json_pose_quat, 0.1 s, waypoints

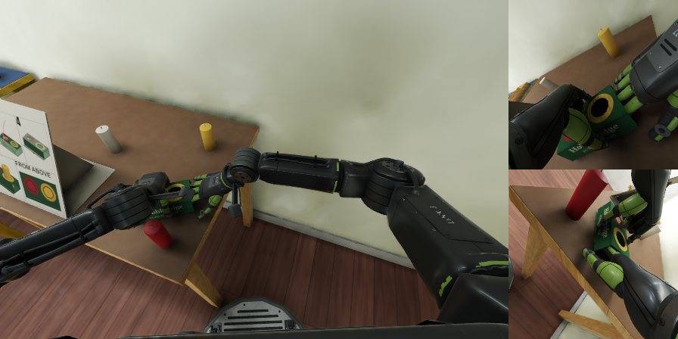R 425 94 -8, 11 -8 -99, 11 99 -6, 49, tips 69 88 87, 35 146 94, 6 157 97, -23 148 94, -49 123 83. L 421 231 41, 12 3 -99, -97 -21 -12, 59, tips 15 2 124, 15 -101 125, 6 -44 72, -10 -40 64, -21 -39 58. Base. Camera 95 -3 574, 62 -2 -79, -3 -100 0
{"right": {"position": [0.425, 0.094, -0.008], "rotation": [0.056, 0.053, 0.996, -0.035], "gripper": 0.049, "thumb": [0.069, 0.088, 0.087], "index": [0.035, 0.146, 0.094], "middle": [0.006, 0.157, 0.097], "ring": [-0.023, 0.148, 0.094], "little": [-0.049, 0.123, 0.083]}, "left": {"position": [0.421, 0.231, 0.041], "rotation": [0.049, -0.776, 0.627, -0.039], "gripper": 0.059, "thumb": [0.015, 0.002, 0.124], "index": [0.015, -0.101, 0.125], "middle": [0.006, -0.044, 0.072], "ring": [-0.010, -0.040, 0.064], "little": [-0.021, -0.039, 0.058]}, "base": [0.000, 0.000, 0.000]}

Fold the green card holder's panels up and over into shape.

{"right": {"position": [0.426, 0.090, -0.015], "rotation": [0.057, 0.050, 0.995, -0.070], "gripper": 0.035, "index": [0.035, 0.141, 0.098], "middle": [0.006, 0.137, 0.117], "ring": [-0.023, 0.149, 0.093], "little": [-0.050, 0.123, 0.081]}, "left": {"position": [0.426, 0.234, 0.036], "rotation": [0.046, -0.775, 0.630, -0.033], "gripper": 0.043, "thumb": [0.015, -0.006, 0.125], "index": [0.015, -0.098, 0.126], "ring": [-0.010, -0.041, 0.065], "little": [-0.021, -0.039, 0.057]}}
